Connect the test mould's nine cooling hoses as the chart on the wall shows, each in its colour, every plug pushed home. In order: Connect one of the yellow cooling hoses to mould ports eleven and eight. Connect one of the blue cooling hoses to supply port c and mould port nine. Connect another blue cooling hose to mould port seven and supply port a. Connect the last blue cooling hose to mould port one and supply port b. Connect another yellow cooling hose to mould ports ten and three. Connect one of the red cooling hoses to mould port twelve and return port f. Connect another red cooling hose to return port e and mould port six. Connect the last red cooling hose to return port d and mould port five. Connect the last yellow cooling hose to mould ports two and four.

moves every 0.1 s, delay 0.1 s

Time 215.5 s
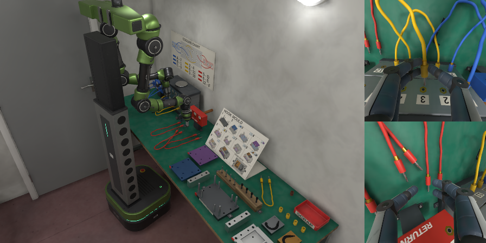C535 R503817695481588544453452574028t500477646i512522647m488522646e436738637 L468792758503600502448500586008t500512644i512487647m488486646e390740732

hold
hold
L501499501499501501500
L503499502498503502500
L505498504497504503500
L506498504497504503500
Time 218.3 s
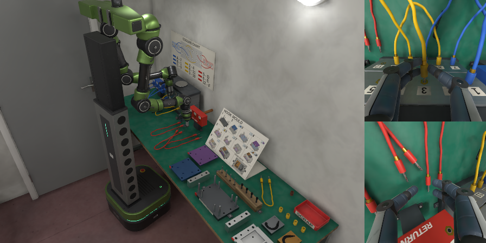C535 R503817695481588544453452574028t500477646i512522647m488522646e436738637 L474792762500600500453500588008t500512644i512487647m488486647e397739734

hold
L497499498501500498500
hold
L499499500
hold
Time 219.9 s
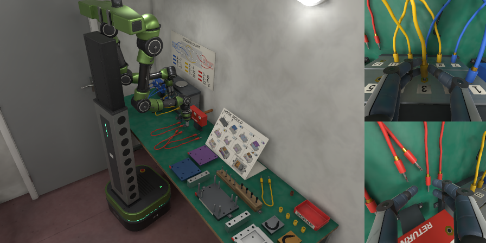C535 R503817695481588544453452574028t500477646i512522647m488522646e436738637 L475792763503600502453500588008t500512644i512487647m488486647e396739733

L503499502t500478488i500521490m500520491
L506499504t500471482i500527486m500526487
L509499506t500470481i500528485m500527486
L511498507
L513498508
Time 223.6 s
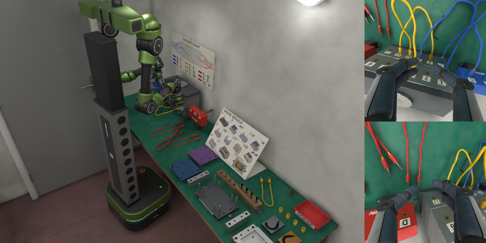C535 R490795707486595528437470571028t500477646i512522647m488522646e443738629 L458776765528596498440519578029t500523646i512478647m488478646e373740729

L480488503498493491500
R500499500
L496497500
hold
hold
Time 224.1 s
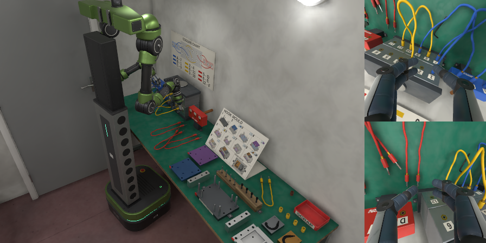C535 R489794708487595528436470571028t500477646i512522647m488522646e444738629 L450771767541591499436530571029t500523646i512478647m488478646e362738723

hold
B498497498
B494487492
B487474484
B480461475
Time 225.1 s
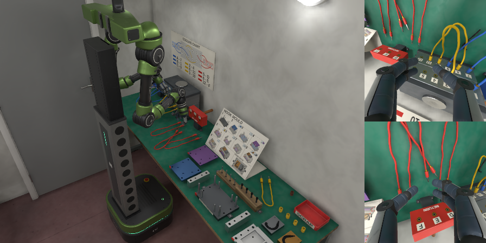C535 R500794664490595530445470578028t500477646i512522647m488522646e445738596 L468771727540591494445529579029t500523646i512478647m488478646e374738699

R498500505499500500500 B484470481
B492484490
R499500504
hold
hold
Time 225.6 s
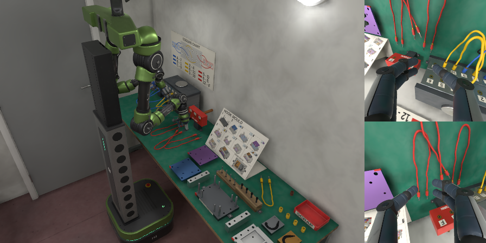C535 R502794649491595530449470581028t500477646i512522647m488522646e444738580 L473771714540591492449529581029t500523646i512478647m488478646e379738686

hold
hold
hold
hold
hold
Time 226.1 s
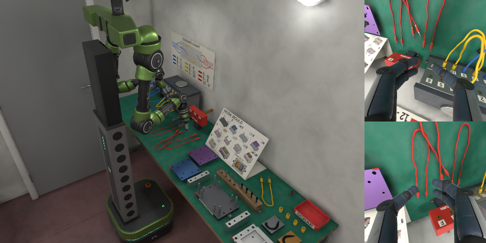C535 R502795649491595529449470581028t500477646i512522647m488522646e444738580 L473771714540591492449530581029t500523646i512478647m488478646e379738687

hold
hold
R499503500 L499503500
R499510499e500509500 L499509499e500509500
R499519499e500518500 L499518499e500518500
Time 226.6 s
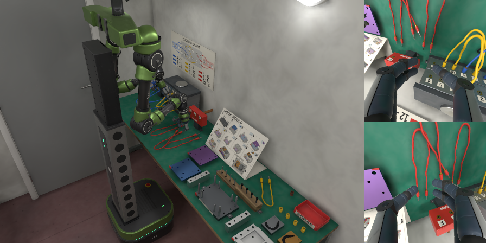C535 R502795649491595529449471581028t500477646i512522647m488522646e444738580 L473771714540591492449530581029t500523646i512478647m488478646e379738686

R499525499e500526500 L499525499e500526500
R500526499e500529500 L500526500e501529500
R500521500e500524500 L500521500e501524500
L500513500
hold
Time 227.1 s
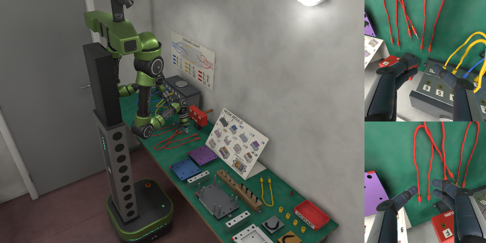C535 R502804649491595529449470581028t500477646i512522647m488522646e444746580 L473780714540591492449530581029t500523646i512478647m488478646e379746686

hold
hold
hold
R496502499500497498500 L503507494501499501500
R493504498500494496500 L508515488502498503500
R488507497499490494500 L514527478503497505500
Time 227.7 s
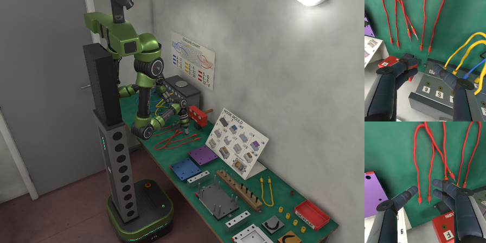C535 R502804649491595529449470581028t500477646i512522647m488522646e444747580 L473781714540591492449530581029t500523646i512478647m488478646e379748687

R485510496499487491500 L519536471504496507500
R481512495499484489500 L523543465505495508500
R478515494500481488500 L526547462505494509500
R476516493500479487500 L527548461505493509500
R475516493500478486500 L527549461505493509500
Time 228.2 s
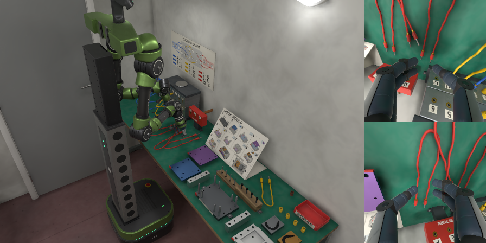C535 R497808648497596527433478571028t500477646i512522647m488522646e443745571 L480794704532595499442520579029t500523646i512478647m488478646e388750691

R475516493499479486500 L527549461505494509500
R476515494499480486500 L527549461505494509500
R479514495499482488500 L525547462505495509500
R482512495500484490500 L523543466505495508500
R486509497500487492500 L518534472504496507500
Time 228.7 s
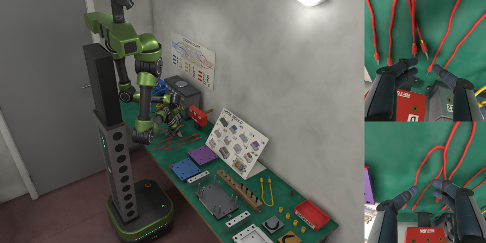C535 R488814645508596526414493550028t500477646i512522647m488522646e449741558 L491813690520598508434507575029t500523646i512478647m488478646e407750689

R489507497500491494500 L513525479502496505500
R492504499500494497500 L507515487
hold
R497500500
L499501500500500500500
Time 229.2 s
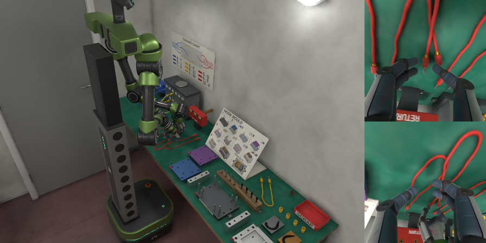C535 R485817644511596527408500539028t500477646i512522647m488522646e455739554 L496823682513598513430500572029t500523646i512478647m488478646e421748685

hold
hold
hold
L501502499497502503500
L503505498495504505500
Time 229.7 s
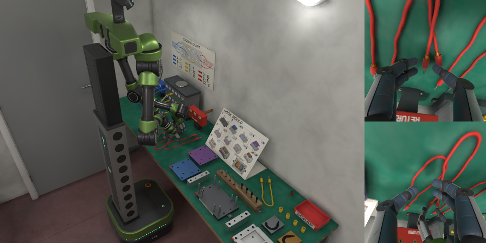C535 R484817644511596527408500539028t500477646i512522647m488522646e455739554 L496824682513598513430500572029t500523646i512478647m488478646e421748685

L504509498494504506500
L503511499494504505500
L501509499
L500505499498501502500
hold
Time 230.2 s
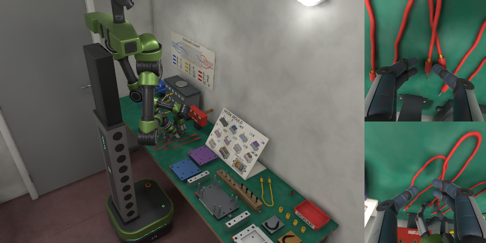C535 R485817644511596527408500539028t500477646i512522647m488522646e455739554 L498827681507600505433500575029t500523646i512478647m488478646e425746684

L499500500
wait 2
L499501501
L498503501
L498505501
L498506501
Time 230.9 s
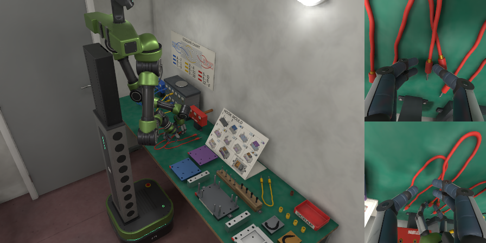C535 R484817644511596527408500539028t500477646i512522647m488522646e455739554 L498828681506600505433500575029t500523646i512478647m488478646e426746684

L499506501
L499506500
L499506500
L499506500
L499505500
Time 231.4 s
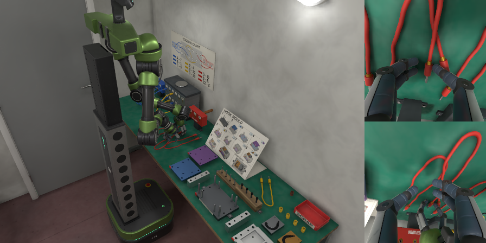C535 R484817644511596527408500539028t500477646i512522647m488522646e455739554 L497830681506600505433500575028t500523646i512478647m488478646e427746684

hold
hold
hold
Lt500496500i500503501m500504500
Lt500495500m500505500
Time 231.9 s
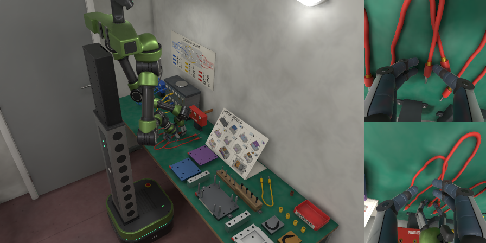C535 R484817644511596527408500539028t500477646i512522647m488522646e455739554 L497831681506600505433500575028t500523645i512478646m488478646e427746684

Li500504501
Lt500495500i500504500m500505500
Lt500495500i500504500m500505500
Lt500495500i500504500m500505500
Lt500495500i500504500m500505500
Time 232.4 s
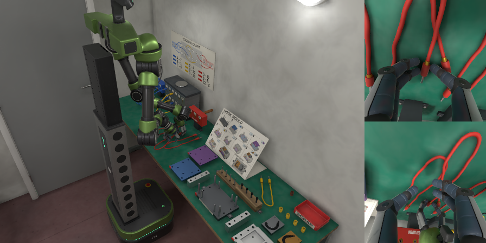C535 R484817644511596527408500539028t500477646i512522647m488522646e455739554 L498831681506600505433500575018t500517646i512481646m488484647e427746684

Lt500501500i500504501m500500499
Lt500501500i500504501
Li500504501
Li500504500
Li500505500m500499500
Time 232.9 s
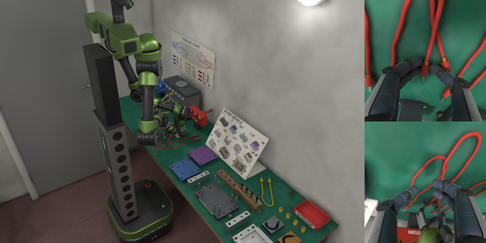C535 R484817644511596527408500539028t500477646i512522647m488522646e455739554 L498830681506600505433500575015t500517646i512486646m488485646e427746684

hold
Li500499500
Lt500491497i500505498m500506498
Lt500483493i500511496m500512496
Lt500479490i500517493m500516494
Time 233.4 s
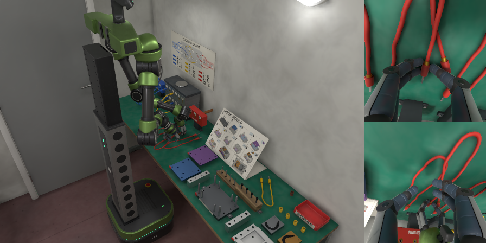C535 R484817644511596527408500539028t500477646i512522647m488522646e455739554 L498831681506600505433500575013t500516645i512488646m488485646e427746684

Lt500481490i500516494
hold
Lt500482491
hold
hold
L495494502500500500500
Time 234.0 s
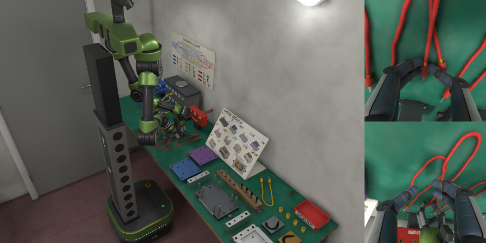C535 R484817644511596527408500539028t500477646i512522647m488522646e455739554 L498831681506600505433501575008t500513644i512488645m488486646e427746684

L491486504499500499500
L479480510495499495500
R499500502 L466478516491498491500
R500500512498500500500 L450483523486497486500
R501501524497501501500 L440489527482496482500
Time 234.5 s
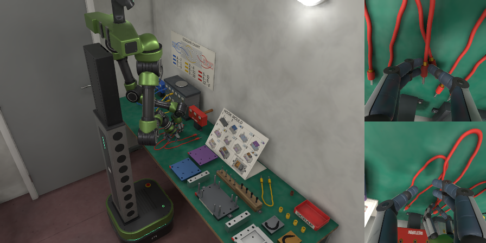C535 R485817644511596527408500539028t500477646i512522647m488522646e455739554 L492826684511599500433508574008t500512644i512488646m488486646e418748687

R504502542494501502500 L433494530479495479500
R506504555492501503500 L432496531478494478500
R508504566491501503500 L434496529479494478500
R509504570490501504500 L440496526480494479500
R509503570490501504500 L451497520485495483500
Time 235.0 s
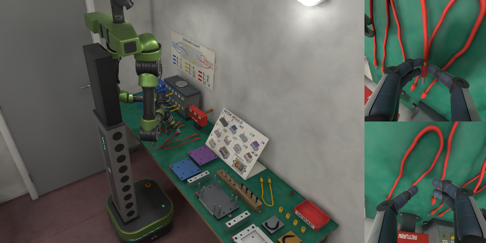C535 R486819662509598519408500540028t500477646i512522647m488522646e455746571 L468824694537589475435544562008t500512643i512488646m488486646e379748690

R509503566490501504500 L464497514489496487500
R507502554492501503500 L478498508494498492500
R506501541494501503500
R504501525 L495500501499500498500
R502500513
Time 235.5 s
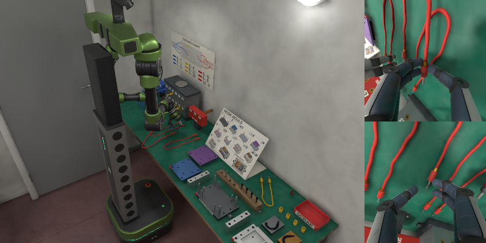C535 R489820683504600508409500541028t500477646i512522647m488522646e459750600 L457823699550580466440560553008t500512643i512488646m488486646e364742676

hold
hold
hold
hold
hold
hold
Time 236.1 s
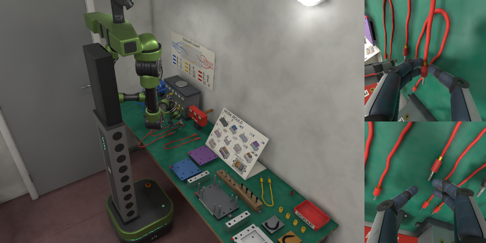C535 R490820685503600507409500541028t500477646i512522647m488522646e459750605 L457823699551579466441561553008t500512643i512488646m488486646e364742675

L500500499
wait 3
R495500497502506498500 L500500499500498498500
R490500494504512497500 L500500499500496495500
R482500491506521495500 L499500499501493491500
R476500488508527493500 L498500498501491488500
R473500487509531492500 L497500498502489487500
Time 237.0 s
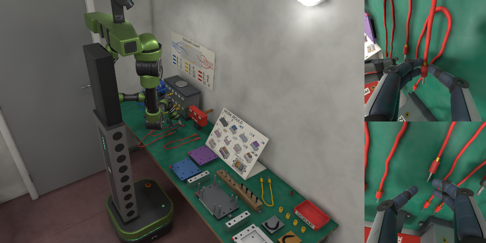C535 R488820684507599510413501550028t500477646i512522647m488522646e459750603 L457823699554577468441563551008t500512643i512488646m488486646e362741675

R473500487509531492500 L498500498502490487500
R477500488508527494500 L498500499501491489500
R483500491506521495500 L498500499501493491500
R490500494504513497500
hold
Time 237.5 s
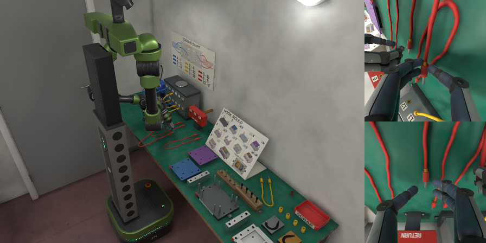C535 R479820680521597516437501578028t500477646i512522647m488522646e458750601 L457823699569568477446571545008t500512643i512488646m488486646e356738672

hold
hold
hold
hold
R499504500497500504500
R499509501495501508500
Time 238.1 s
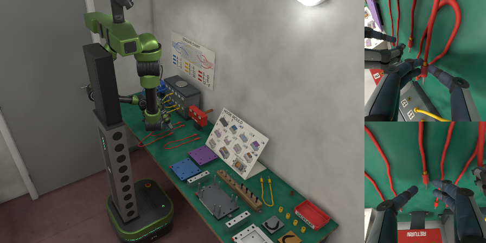C535 R477820680523596516442500582028t500477646i512522647m488522646e458750600 L457823699571567478447572545008t500512643i512488646m488486646e355737672

R500514501492501512500
R500518501491501514500
R500521501492501512500
R500523500494501508500t500503500i500497500m500497501
R500520500t500506498i500496499m500497499
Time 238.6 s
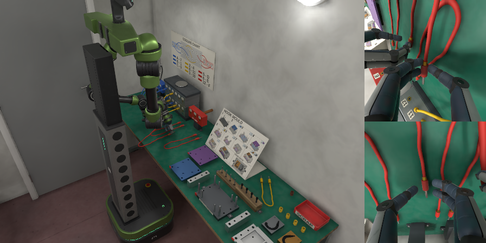C535 R477825680510599507443500582028t500477646i512522647m488522646e459750606 L457823699571567478447572545008t500512643i512488646m488486646e355737672

R500516499499500502500t500503500i500498500m500498500
R500509499500500501500t500506498i500495499m500496499
Rt500511496i500491497m500491498
R500503498t500498501i500500501m500500501
Rt500499502i500499501m500499501
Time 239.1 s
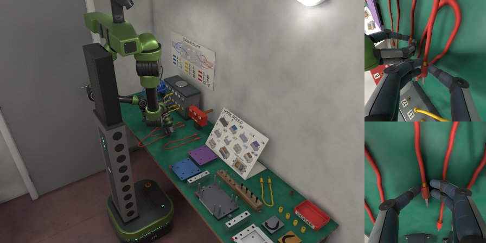C535 R477831680506600505443500582014t500485644i512516645m488517646e459750610 L457823699571567478447572545008t500512643i512488646m488486646e355737672

Rt500499501i500502501
Rt500509497i500494499m500491497
Rt500517492i500488496m500485494
Rt500518491i500486495m500484493
Rt500517492
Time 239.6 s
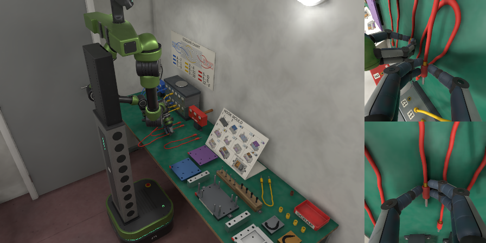C535 R477831680506600505443500582009t500487643i512513645m488515646e459750610 L457823699571567478447572545008t500512643i512488646m488486646e355737672

Ri500487495
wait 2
R503493498t500520489i500483493m500481492 Lt500478489i500520491m500519492
R506482498t500521489 Lt500477488i500521490m500520491
R511466498502499501500i500483493m500480492
R516453497505498501500m500480491 L501498499
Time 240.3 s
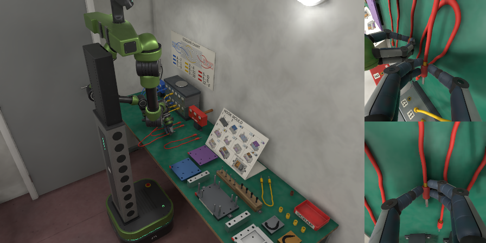C535 R477830680506600504443500582008t500488643i512513645m488514646e459750609 L457823699571567478447572545008t500512643i512488646m488486646e355737672

R521443495508496502500t500522488i500482492 L502490501502502503500
R527440493510495502500 L505479503504504506500
R538447491507496503500 L509464507507507512500
R551459489503499503500 L515454511509509516500
R561474488497502503500 L525454520512512520500
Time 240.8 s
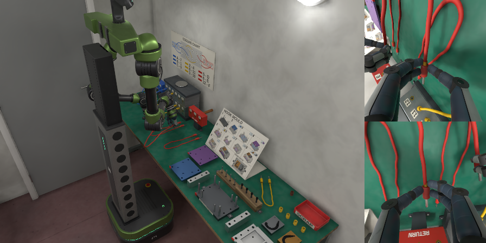C535 R486810679503599514440491579008t500489643i512512645m488514646e459750600 L458818700567571478445568549008t500512643i512488646m488486646e355738673

R568484488494504503500 L535460529514513522500
R568491489494504503500 L544473537515513523500
R564495491496503503500 L549484542516513522500
R552497497 L551495543516513521500
R538498502 L549504542516513521500
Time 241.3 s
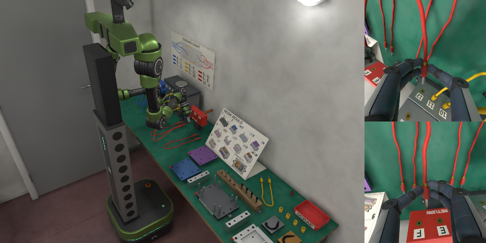C535 R509803675498600509443491582008t500489643i512512645m488514646e463750606 L470806711542589483439542568008t500512643i512488646m488486646e374747684

R522499504 L541517534516512519500
R511499503 L531528525516511517500
L523527518512509512500
R500499500 L518519513
L513509509504503503500
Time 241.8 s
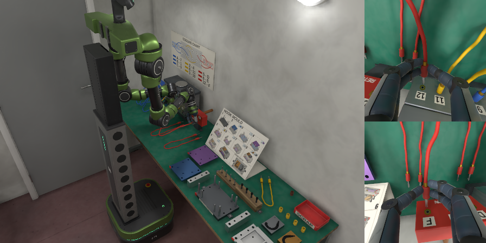C535 R520803676497600509444491582008t500489643i512513645m488514646e466749611 L484812724518598497444512582008t500512643i512488646m488486646e400750691

hold
hold
hold
hold
hold
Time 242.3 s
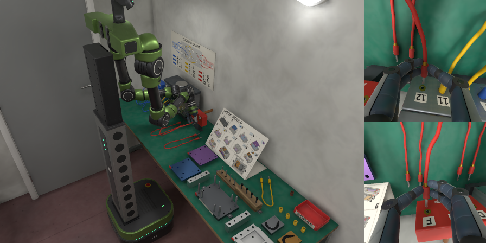C535 R519803676498600509444492582008t500489643i512513645m488514646e466749611 L488815726515599500446508584008t500512643i512488646m488486646e405750692

hold
hold
R499499499
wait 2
R502498501499499502500 L503498502499501501500
R505498503497498504500 L507497505499502502500
R508497505496497505500 L510496507
R509498505496497505500 L511497507499501502500
R509498505497498504500 L510498506
R508498505 L508499505
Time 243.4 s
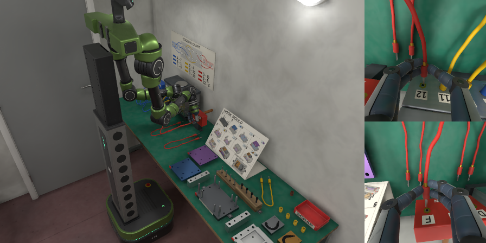C535 R521802677493600505442492581008t500489643i512513645m488514646e469748615 L490814728513599499447508585008t500512643i512488646m488486646e408750693

R507499505 L505499503
R507499505
R505499503
hold
hold
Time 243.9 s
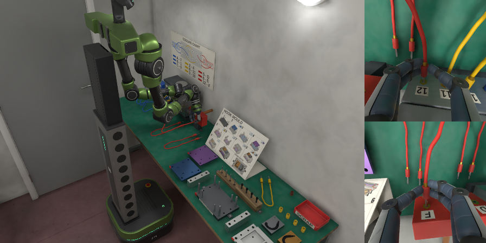C535 R524802679491600504442492581008t500489643i512513645m488514646e472747618 L493814729513599498447508585008t500512643i512488646m488486646e411750694

hold
hold
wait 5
R503499502t500526484i500478489m500476488 L503499502t500472483i500525487m500524488
R507499505500500501500t500528483i500477489m500475488 L507499505t500471482i500526486m500525487
R511499507 L510499507500501500500
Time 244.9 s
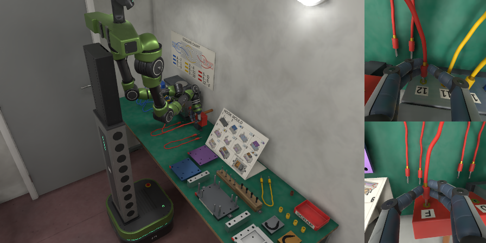C535 R525802679491600504442492581007t500489642i512513645m488514646e472747619 L493814729513599498447508585007t500511643i512488646m488486646e411749694

R513500508m500474487 L513499508
R515499510i500476488 L515498509m500526487
R516499511 L516498510
R515499510 L515498509
R515498510 L515498509
